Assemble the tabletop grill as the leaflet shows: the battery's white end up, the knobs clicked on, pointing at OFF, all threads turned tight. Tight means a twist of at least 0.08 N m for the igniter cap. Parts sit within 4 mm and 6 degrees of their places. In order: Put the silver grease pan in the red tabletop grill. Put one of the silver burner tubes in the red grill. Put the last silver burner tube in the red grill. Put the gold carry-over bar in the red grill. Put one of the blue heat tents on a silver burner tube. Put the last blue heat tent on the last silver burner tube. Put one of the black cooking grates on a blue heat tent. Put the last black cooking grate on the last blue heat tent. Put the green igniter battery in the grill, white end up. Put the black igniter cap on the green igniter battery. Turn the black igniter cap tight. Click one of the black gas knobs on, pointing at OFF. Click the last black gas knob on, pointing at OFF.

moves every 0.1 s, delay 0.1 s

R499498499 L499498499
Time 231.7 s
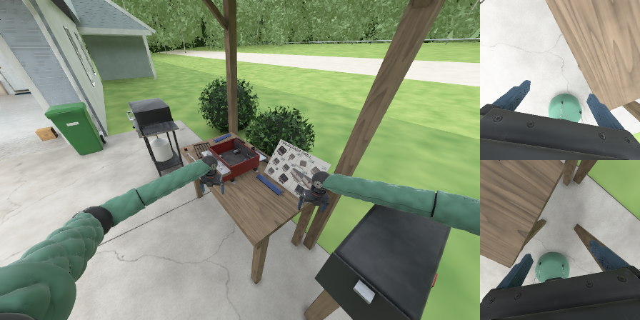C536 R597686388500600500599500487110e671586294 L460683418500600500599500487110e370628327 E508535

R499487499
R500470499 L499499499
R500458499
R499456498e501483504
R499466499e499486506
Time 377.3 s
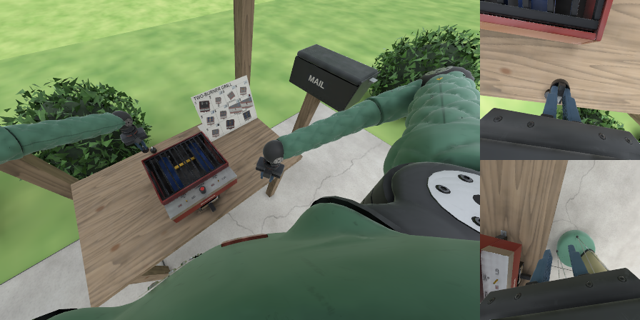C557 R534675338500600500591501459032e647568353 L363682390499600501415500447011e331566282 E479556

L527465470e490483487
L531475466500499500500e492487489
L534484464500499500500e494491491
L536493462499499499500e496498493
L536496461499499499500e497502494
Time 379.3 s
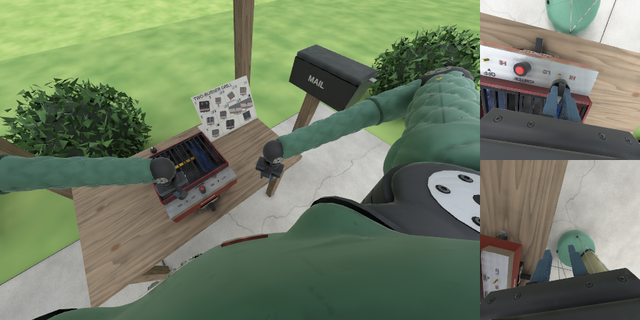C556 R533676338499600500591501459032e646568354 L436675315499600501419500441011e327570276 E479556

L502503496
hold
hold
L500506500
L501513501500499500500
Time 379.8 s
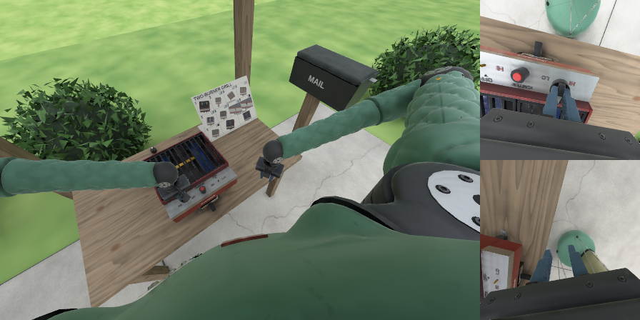C556 R533675338500600500591501459032e647568354 L437677315499600501419500441011e328571277 E479556

L501514500
L500512499
L499511498500500499500
L499511498
L499512498
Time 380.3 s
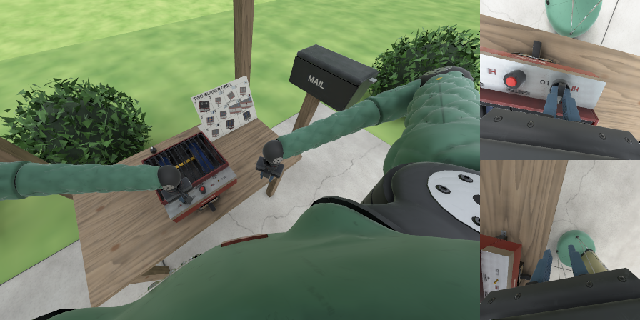C557 R533675338500600500591501459032e646568354 L437684315500600500420500440011e329576277 E479556

L499511498
L499507499
L499505499
L499501499
L499497499
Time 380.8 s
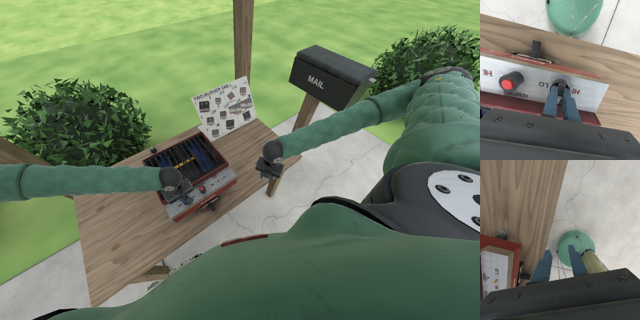C556 R533676339500600500591501459032e646568354 L437686315500600500420500440011e329577278 E479556

L499496499
hold
L499495499
hold
L499495499500500500521
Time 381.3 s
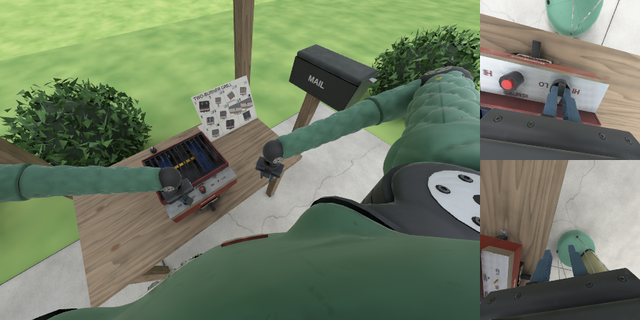C557 R533675338500600500591501459032e646568354 L437686315500600500420500440011e330577277 E479556

hold
hold
hold
hold
hold
L499497499
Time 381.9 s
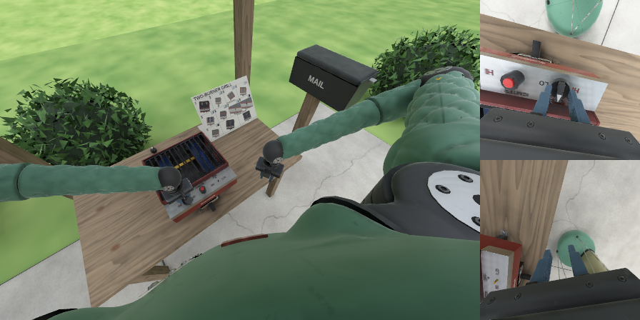C556 R533675338500600500591501459032e646568354 L437685315500600500420500440032e329576277 E479556

L498486501500499500500
L495476505500495500504
L485475517500485500500e493483494
L474481529500476500500
L467488537500470500500
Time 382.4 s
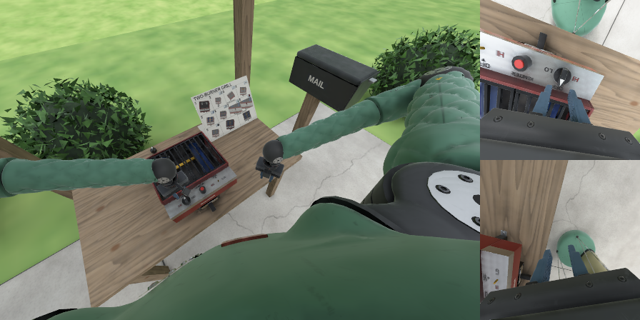C556 R533675338499600500591501459032e646568354 L431675323500600500434500425036e326570274 E479556

L466496538500468500500
L466499539500467500500e498502495
L465500540500467500500e499501498
L466499540501468500500e501502501
L467499540501468500500e502503503
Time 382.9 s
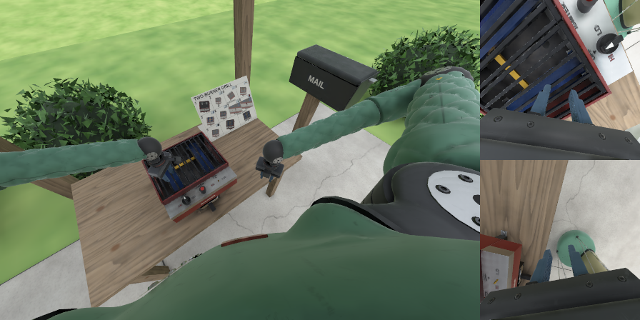C557 R533675338500600500591501459032e647568354 L414675343500600499484499401036e324570269 E479556

L467499539501467500500
L466499540501467500500
L466499539500468500500
L465499539500467500500e508506513
L466499539501468501500e509505515
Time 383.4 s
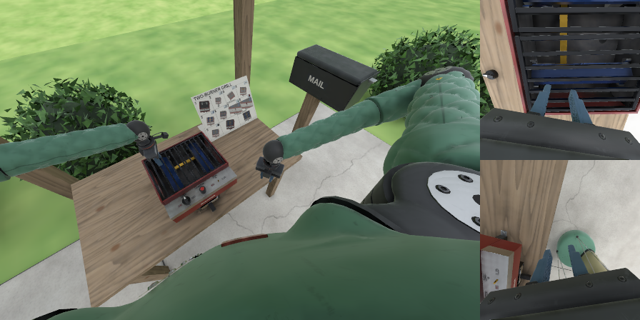C557 R533675338500600500591501459032e647568353 L394675367501600499550499413036e326572271 E479556

L465499540501468501500e511506518
L467502539500468500500e513509520
L467505538500468500500e515510522
L467512538501469501500
L470520535501471501500
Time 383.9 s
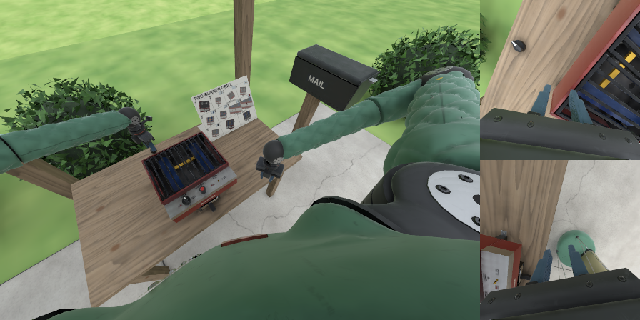C557 R533675338500600500591501459032e647568353 L376678389500600500590500457036e331576279 E479556

L472528531501473500500
L473531531501475500500
L474534530501475501500e531526531
L475534530501475501500e535526533
L474533529501475501500e540529534
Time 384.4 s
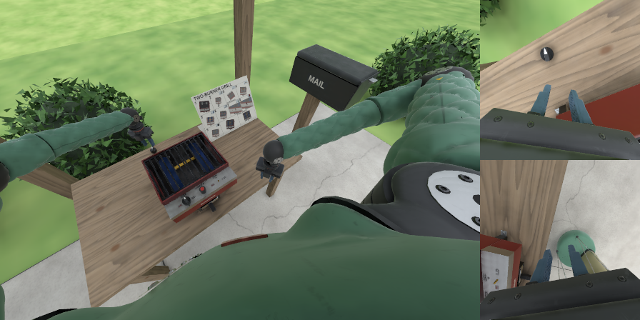C557 R534675338500600500591501459032e647568353 L361695406500600499600500506036e343587291 E479556

L475532528501477501500e545531535
L479528524501480500500e547529534
L485521517501485500500
L491510509501491501500
L497503501
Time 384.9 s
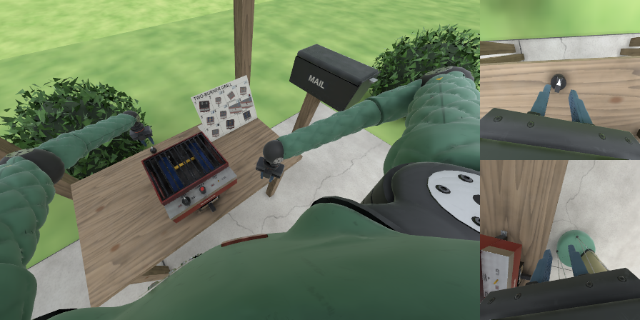C557 R533675337500600500591501459032e647568352 L351708418501600500593500538036e359598302 E479556

hold
hold
L502510494
L503521491500501500500
L503525492
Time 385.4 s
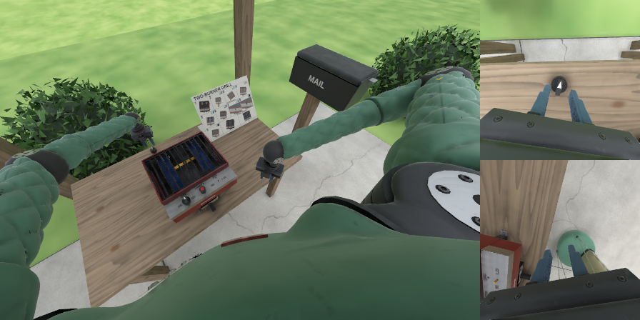C557 R533675338500600500591501459032e647568353 L352713416500600500593500537036e360601302 E479556

L500519497
L500511497
hold
hold
L500498498501501500464
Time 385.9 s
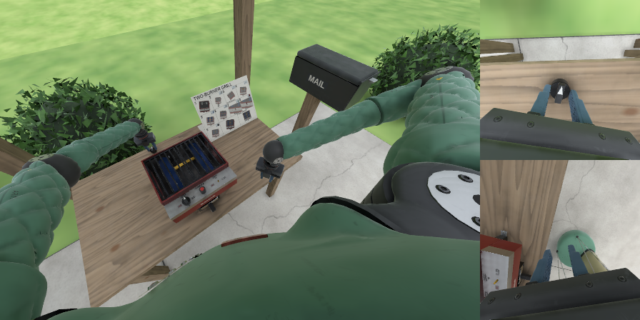C557 R533675338500600500591501459032e647568353 L352719416500600500593500537036e363604303 E479556

hold
L500498498500500500500
hold
hold
hold
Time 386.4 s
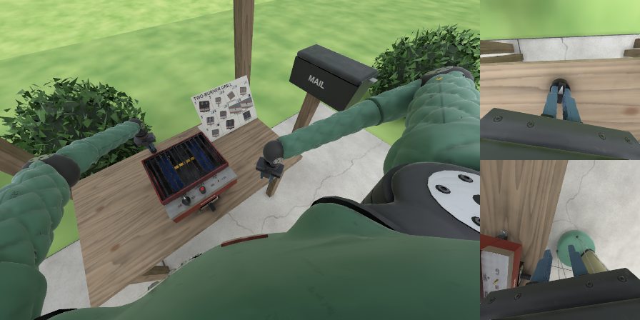C557 R533675338500600500591501459032e647568353 L352719416500600500593500537011e363604303 E479556

hold
hold
hold
L500497498
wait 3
L501484497
L504469496e492485501
L510458491500499500500e482477496
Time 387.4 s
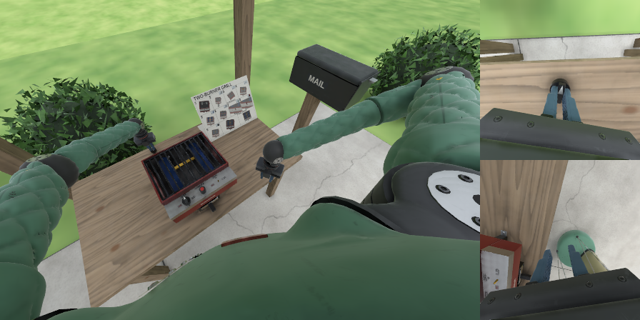C557 R533675338499600500591501459032e647568352 L352715415500600500593500537011e358600300 E479556

L520455485e478476491
L527456481500498500500e479479489
L532458479e482480489
L534461477499498499500e486482491
L534462477499498499500e489484494
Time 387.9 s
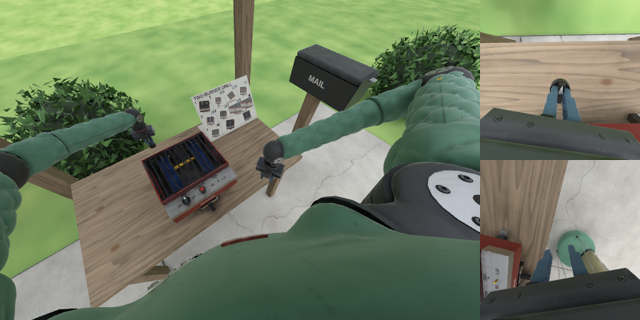C557 R534675338500600500591501459032e647568353 L366693407499600501592501539011e342585291 E479556

L534462478500498499500e490485494
L535464476499498499500e492486495
L537467475499497499500
L539472473
L542480472500498500500
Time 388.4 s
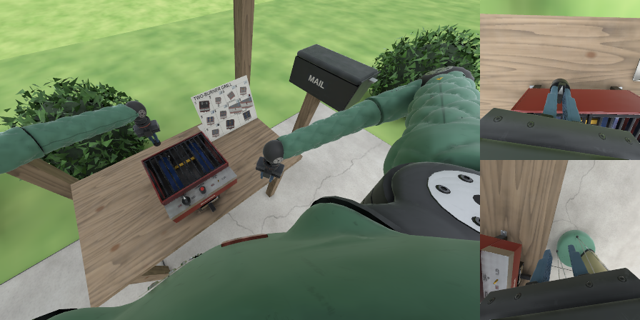C557 R533675338500600500591501459032e647568353 L383676396500600501590500543011e336577286 E479556

L544487470500497500500e502499503
L546493470500497499500e504501505
L545497470499497499500e506504507
L547500468499497500500e507507508
L546499469500497500500e508508509
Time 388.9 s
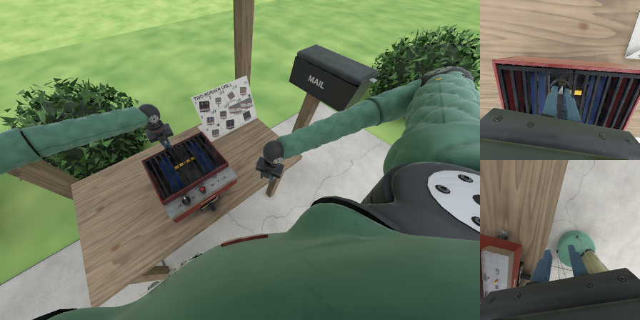C557 R533676338500600500591501459032e647568353 L409670380500600500588500548011e335576285 E479556

L546499469500497500500e509508510
L546499469500497499500e512511512
L546499469500498499500e513511513
L546499469500498500500e514512514
L545499470500497500500e516511516
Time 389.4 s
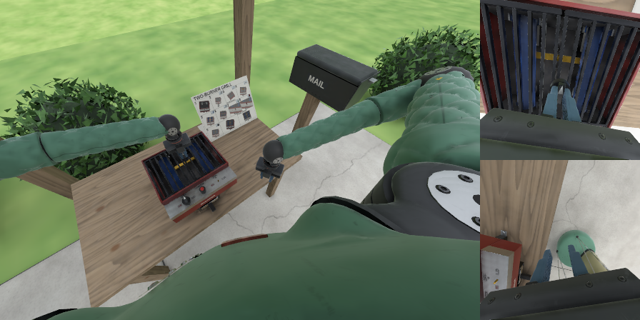C557 R533675338500600500591501459032e646568353 L434670364500600501585500552011e339580290 E479556

L546499470500497500500e517512517
L546499469500497500500e519513518
L546500469499497500500e520515518
L545500470500497499500e522515518
L542502471
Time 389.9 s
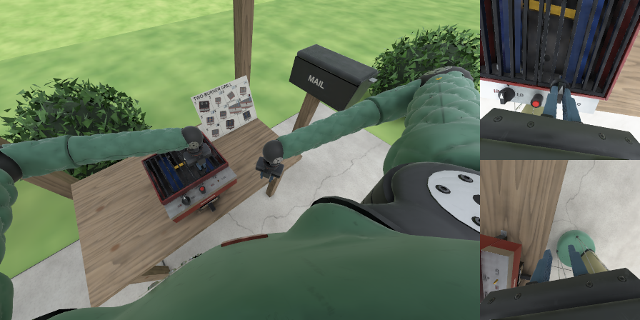C557 R533675338500600500591501459032e646568353 L459670348499600501582500557011e349587299 E479556

L533509477500499500500
L522514485499499500500
L511510491
L502503496
hold
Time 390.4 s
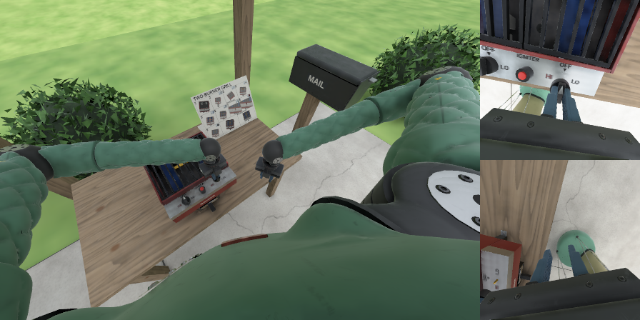C557 R533675338500600500591501459032e645568354 L472675340499600500581500558011e355593302 E479556

hold
hold
L500498499501499500500
L501503501
L502511503
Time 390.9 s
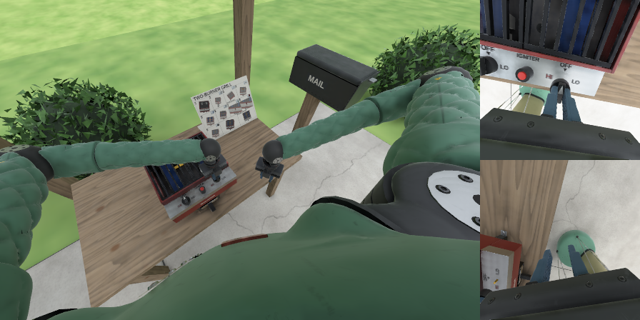C557 R533675338500600500591501459032e646568354 L472675340500600501581500559011e356594302 E479556

L502515503500499500500
L501513501e505506502
L500511499
L500510499
L500511498
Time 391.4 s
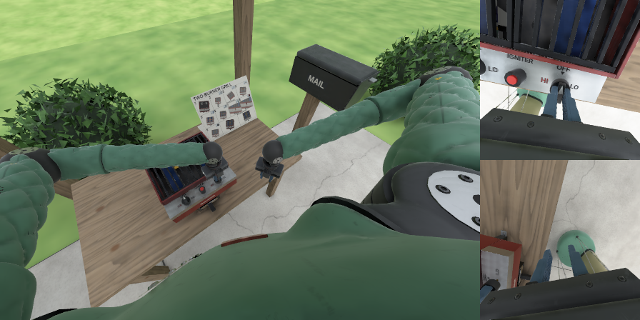C557 R533675338500600500591501459032e646568353 L473682341500600500580500560011e357597303 E479556

L500513498
L500508499
hold
L500503499
L500497499
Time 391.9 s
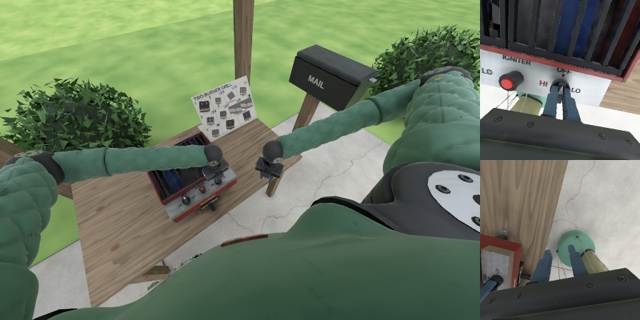C556 R533675338500600500591501459032e646568354 L473686342499600501580500560011e358599303 E479556

L500495498
hold
hold
hold
hold
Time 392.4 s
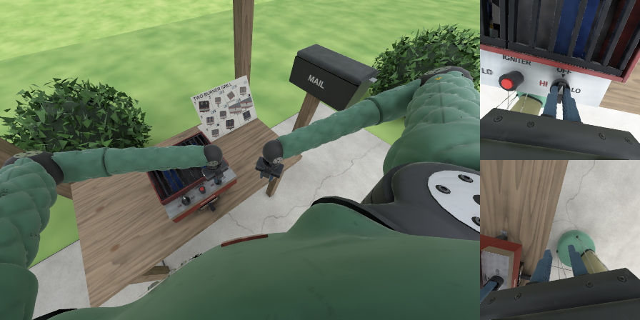C557 R533675338500600500591501459032e646568353 L473686341500600500580500560011e358599301 E479556

L501494499500500499521
hold
hold
L499498498
L498494498e501495503
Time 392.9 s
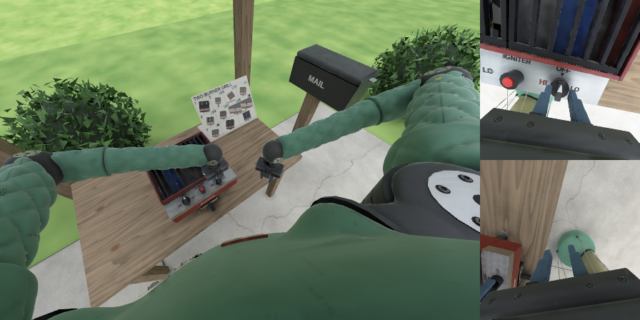C557 R533675338499600500591501459032e646568354 L473684341500600501580499560032e357599302 E479556

L498482497
L494471491500500500540
L487466482500500500540
L481466474500500500540e478479488
L478470469500500500538e476480484
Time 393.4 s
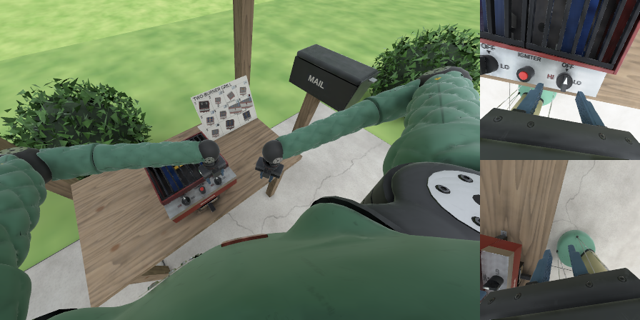C557 R533676338499600500591501459032e646568353 L469672336500600501580499560082e350590298 E479556

L476473467
L475476466
L475477466
L475477466
L477478469e478483475
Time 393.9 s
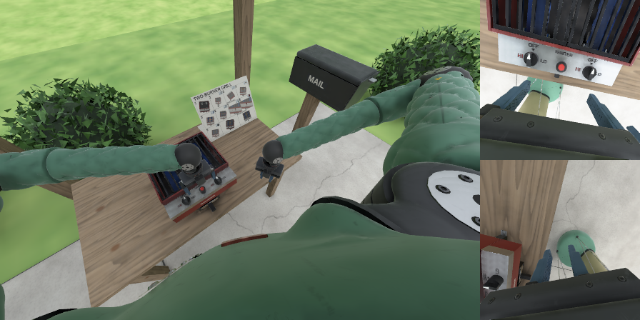C557 R533675338500600500591501459032e646568354 L457659319501600501580499560110e336583284 E479556

L482482474
L488488483
L494495492
hold
hold
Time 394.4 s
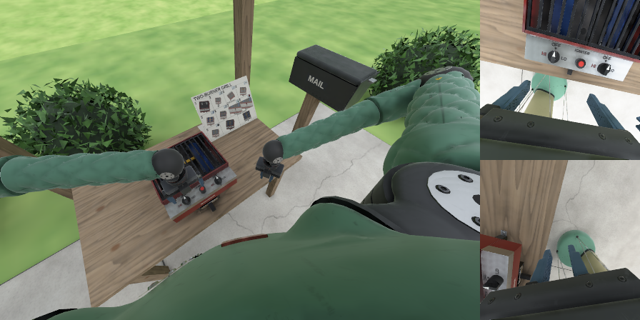C556 R533676339500600500591501459032e646568354 L450652310500600501580499560110e330579278 E479556

hold
hold
hold
L499500497
hold
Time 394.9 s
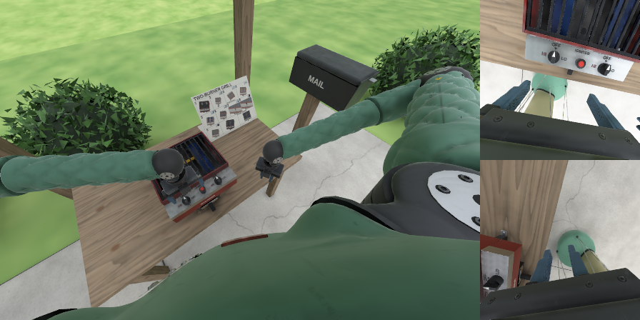C557 R533676338500600500591501459032e646568354 L450652310500600501580499560110e330579277 E479556

hold
hold
hold
hold
hold
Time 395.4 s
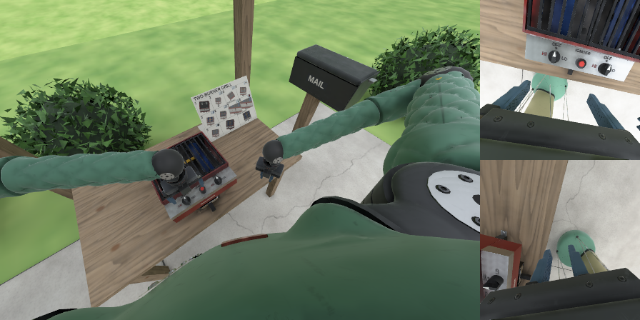C557 R533676338500600500591501459032e646568354 L450653310500600501580499560110e330579277 E479556

hold
hold
hold
hold
hold
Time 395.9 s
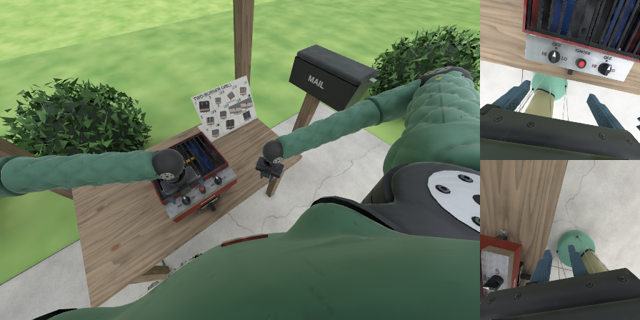C557 R533676338500600500591501459032e646568354 L450653310500600501580499560110e330579277 E479556

done
